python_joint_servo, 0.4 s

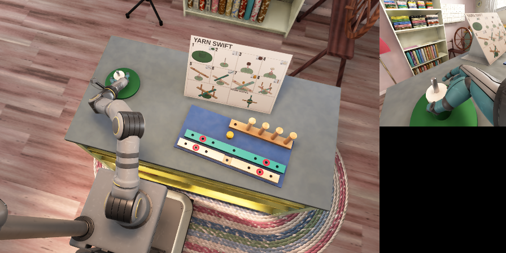R joints -4 56 42 96 53 -61 13, 596 263 83, 67 48 -57, 58 -81 0, 42, tips 13 2 105, 13 76 105, 6 36 62. Torso joints 490. Base. Camera 44 -230 1184, 34 10 -94, 27 -96 0
arm.servo_j([-0.070, 0.982, 0.725, 1.684, 0.922, -1.072, 0.235])
arm.gripper.move(0.042)
arm.move_thumb(0.013, 0.002, 0.105)
arm.move_index(0.013, 0.076, 0.105)
arm.move_middle(0.006, 0.036, 0.062)
torso.move(0.490)
base.move(0.000, 0.000, 0.000)

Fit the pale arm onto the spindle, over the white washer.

arm.servo_j([0.052, 0.817, 0.759, 1.914, 0.896, -1.033, 0.303])
arm.move_index(0.013, 0.077, 0.105)
arm.move_middle(0.006, 0.037, 0.062)
